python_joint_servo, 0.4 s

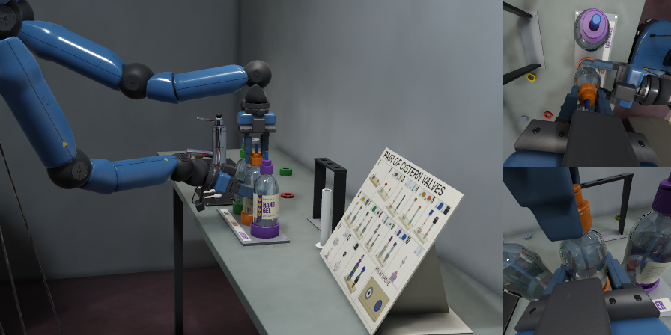R joints -30 19 69 -56 -35 62, 697 14 915, 94 -2 -35, -2 -100 0, 63. L joints -18 58 43 0 -101 -78, 695 18 1008, 0 1 -100, -99 10 0, 33. Torso joints 705. Base. Camera 237 -1655 1383, 25 94 -23, 97 -25 2
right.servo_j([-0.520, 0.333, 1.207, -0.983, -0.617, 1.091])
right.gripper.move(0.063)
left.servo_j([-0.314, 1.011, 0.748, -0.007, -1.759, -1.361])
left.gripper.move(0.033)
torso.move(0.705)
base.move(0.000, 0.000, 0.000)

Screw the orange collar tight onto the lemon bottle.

right.servo_j([-0.515, 0.335, 1.205, -0.969, -0.599, 1.066])
right.gripper.move(0.058)
left.servo_j([-0.317, 1.018, 0.731, -0.005, -1.753, -1.429])
left.gripper.move(0.023)
